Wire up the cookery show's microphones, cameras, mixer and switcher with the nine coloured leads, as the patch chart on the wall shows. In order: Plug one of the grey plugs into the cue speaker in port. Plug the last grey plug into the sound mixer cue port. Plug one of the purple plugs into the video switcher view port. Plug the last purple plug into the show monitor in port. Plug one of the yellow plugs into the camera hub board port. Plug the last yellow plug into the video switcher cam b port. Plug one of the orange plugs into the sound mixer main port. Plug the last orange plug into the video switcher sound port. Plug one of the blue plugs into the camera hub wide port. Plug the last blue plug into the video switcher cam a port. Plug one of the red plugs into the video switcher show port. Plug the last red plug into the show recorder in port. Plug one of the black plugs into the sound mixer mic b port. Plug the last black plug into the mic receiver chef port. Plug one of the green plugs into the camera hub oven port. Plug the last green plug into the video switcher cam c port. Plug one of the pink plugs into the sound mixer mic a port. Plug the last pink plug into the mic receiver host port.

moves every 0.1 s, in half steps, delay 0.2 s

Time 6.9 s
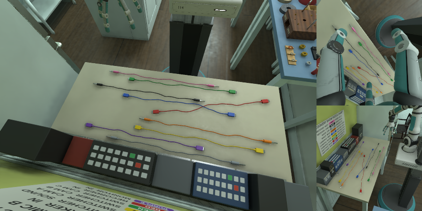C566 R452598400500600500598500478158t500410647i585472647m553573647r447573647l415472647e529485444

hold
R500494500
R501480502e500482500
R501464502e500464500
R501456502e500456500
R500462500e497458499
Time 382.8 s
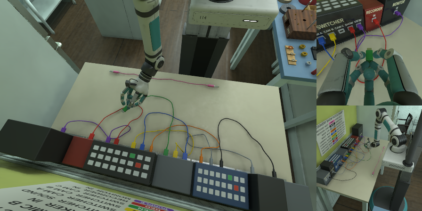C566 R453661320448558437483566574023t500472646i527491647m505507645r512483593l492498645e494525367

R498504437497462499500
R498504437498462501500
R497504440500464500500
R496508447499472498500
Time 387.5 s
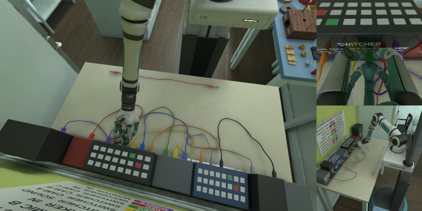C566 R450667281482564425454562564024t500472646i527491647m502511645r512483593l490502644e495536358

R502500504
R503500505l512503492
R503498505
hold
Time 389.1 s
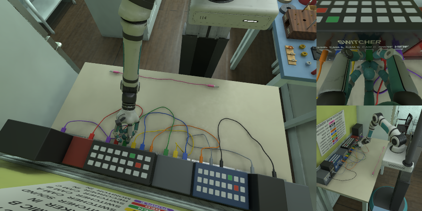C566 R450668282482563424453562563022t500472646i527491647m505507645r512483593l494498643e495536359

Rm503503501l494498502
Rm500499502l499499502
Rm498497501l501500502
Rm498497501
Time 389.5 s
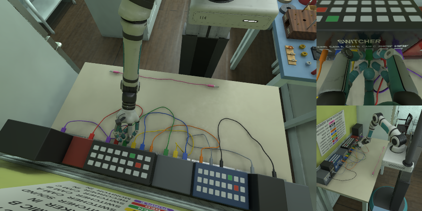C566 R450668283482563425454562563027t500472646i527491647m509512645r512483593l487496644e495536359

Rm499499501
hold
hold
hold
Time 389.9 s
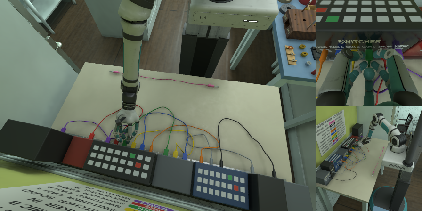C566 R450668283482563425453562563025t500472646i527491647m508510647r512483593l489496646e495536359

Rm500499500
hold
R500496500
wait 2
R503498501
hold
R503492505
R503482510
R502474520498504501500
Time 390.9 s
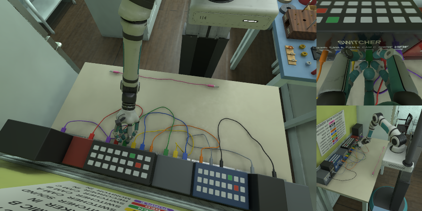C566 R450667283482563425453562563025t500472646i527491647m507510647r512483593l489496646e495536359

R502470533498510501500
R501474552498518501500
R499480564498526501500
R498490576498532501500
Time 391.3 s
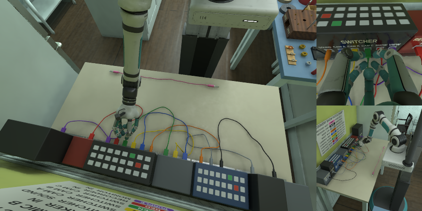C566 R450662289476562425458563566025t500472646i527491647m507510647r512483593l489496646e496529362

R499494581496536502500
R496496584496538502500
R495498587496538502500
R497498586497538504500
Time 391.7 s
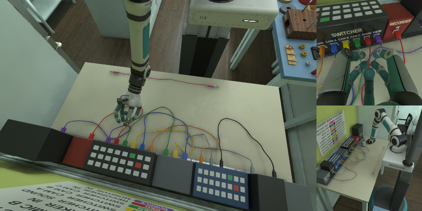C566 R449661307458561433476564573025t500472646i527491647m507509647r512483593l489496646e496524365

R496498584497540504500
R496498584496540502500
R496498584498538501500
R496500584498538501500
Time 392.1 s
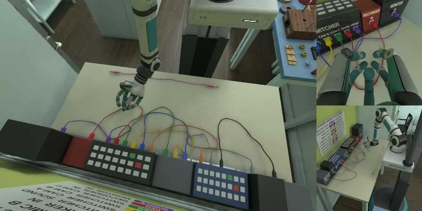C566 R447660325439558446496566575025t500472646i527491647m507509647r512483593l489496646e495523367

R495502583499540503500
R495504583499540503500
R495506583500538500500
R493508583500538500500
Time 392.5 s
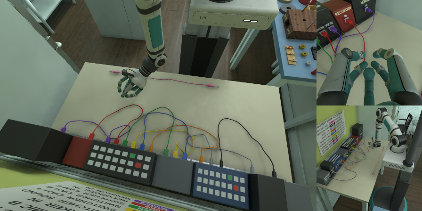C566 R446661344426557465517566573025t500472646i527491647m507509647r512483593l489496646e495523368

R493508583500540500500
R493506583501540502500
R492506582501540502500
R492506582500538500500
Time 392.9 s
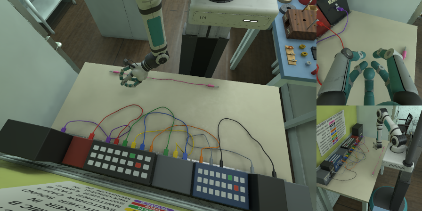C566 R444663362419557487537566565025t500472646i527491647m507509647r512483593l489496646e492525369

R494508581500538500500
R490512574500534500500
R486518562500530500500
R483528544500520500500
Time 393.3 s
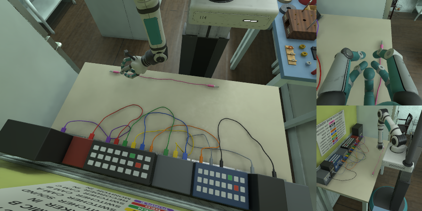C566 R442665380419558509553566553025t500472646i527491647m507509647r512483593l489496646e489527372

R483536527500512500500
R484530516
R488522507
R495512503
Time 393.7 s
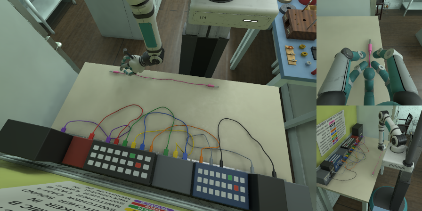C566 R438671387420558518558566547025t500472646i527491647m507509647r512483593l489496646e485534375

R498504501
hold
hold
hold
R493498504
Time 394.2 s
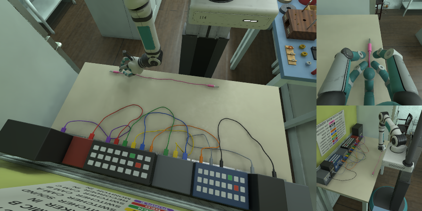C566 R437673387420558518558566547025t500472646i527491647m507509647r512483593l489496646e484535375

R481500506
R466504509
R458510511500502500500
R461518512
R468522508
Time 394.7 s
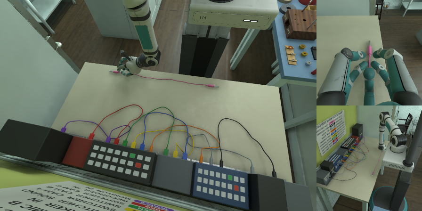C566 R432674389420558518558566547025t500472646i527491647m507509647r512483593l489496646e482537378

R481524506
R493520504
R498514501
R500506500
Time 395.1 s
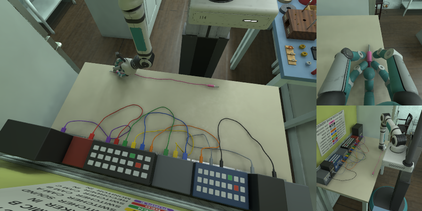C566 R425679390420558519559566547025t500472646i527491647m507509647r512483593l489496646e479542380

R500502500m499502500l499500501
Rm498503500l498501502
Rm497504500l497502503
Rm496506501l495503503
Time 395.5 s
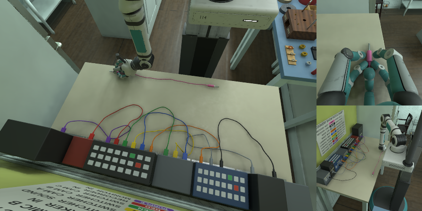C566 R425681390420558518559566547025t500472646i527491647m508508646r512483592l490496646e479543380

Rm496506501l494503503
Rm492497497l504505498
Rm490490491l513506491
Rm491490492
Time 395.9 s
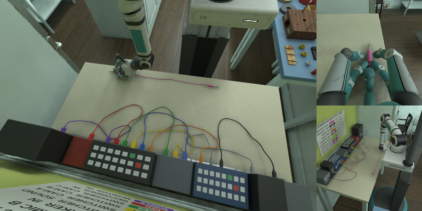C566 R425680390420557518558566547025t500472646i527491647m507510646r512483593l490496647e479543381

R503502501m492493494l510506493
R503500501501500502500l509507494
hold
hold
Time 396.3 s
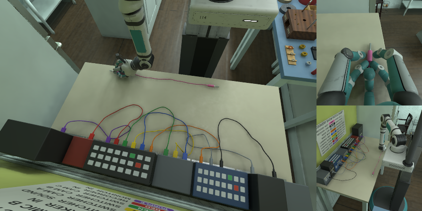C566 R425681390420558518559566547023t500472646i527491647m506507645r512483592l492496646e479543380

hold
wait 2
R501494502
R503486501
R505470497500498500500
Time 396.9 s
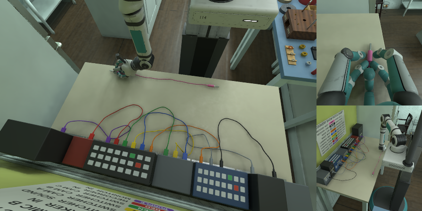C566 R425680390420557519559566547023t500472646i527491647m506507645r512483592l492496646e479543380

R511456492500496500500
R530452479500492500500
R548456467500486500500
R568468454501480502500
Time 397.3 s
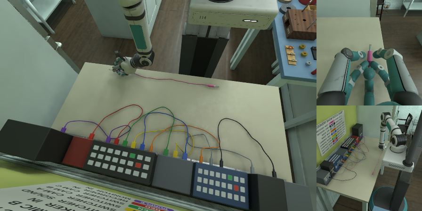C566 R428673388420558516557566549023t500472646i527491647m505508645r512483593l492497646e482535379

R580480442501476502500
R586486437500474500500
R586488437498474501500
R586488437498472501500
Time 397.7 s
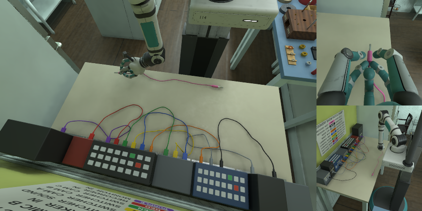C566 R444668376418557503548566558023t500472646i527491647m505508645r512483593l492497646e489530370

R586488437500472500500
R586486437500474500500
R586486437500474500500
R584488438500472500500
